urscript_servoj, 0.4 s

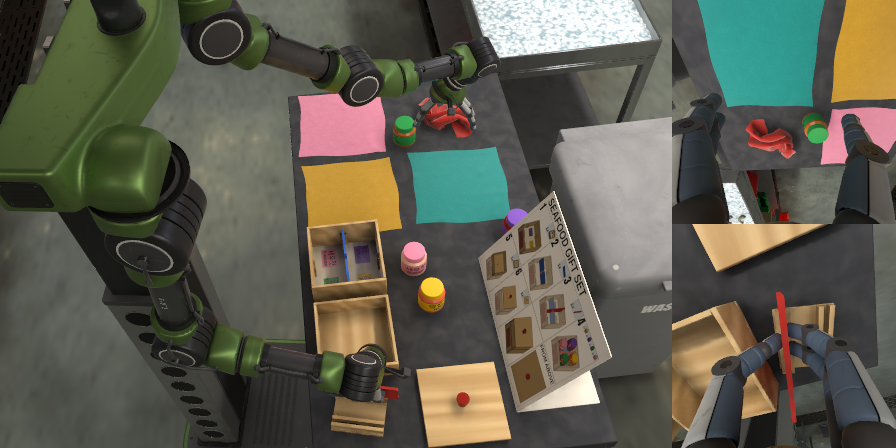R joints 5 -14 93 41 -77 80, 381 -174 86, 9 -1 -100, -10 -100 0, 0, tips 0 -8 144, 12 9 146, -12 9 146. L joints 29 41 40 -20 -116 -33, 540 519 211, 0 0 -100, -100 0 0, 126, tips 0 75 145, 12 -74 147, -12 -74 147. Torso joints 843. Base. Camera 429 -766 1566, -9 57 -81, 100 7 -7
servoj([0.0854, -0.2474, 1.6226, 0.7215, -1.3474, 1.3946]) # right
rq_move(255) # right
set_thumb([0.000, -0.008, 0.144]) # right
set_index([0.012, 0.009, 0.146]) # right
set_middle([-0.012, 0.009, 0.146]) # right
servoj([0.5133, 0.7182, 0.6928, -0.3573, -2.0169, -0.5676]) # left
rq_move(0) # left
set_thumb([0.000, 0.075, 0.145]) # left
set_index([0.012, -0.074, 0.147]) # left
set_middle([-0.012, -0.074, 0.147]) # left
set_torso([0.843])
set_base([0.000, 0.000, 0.0000])

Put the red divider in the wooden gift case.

servoj([0.0492, -0.2667, 1.8399, 0.7005, -1.4776, 1.5503]) # right
set_thumb([0.000, 0.017, 0.129]) # right
set_index([0.012, -0.013, 0.135]) # right
set_middle([-0.012, -0.013, 0.135]) # right
servoj([0.5131, 0.7187, 0.6918, -0.3571, -2.0165, -0.5672]) # left
set_base([0.000, 0.000, 0.0006])
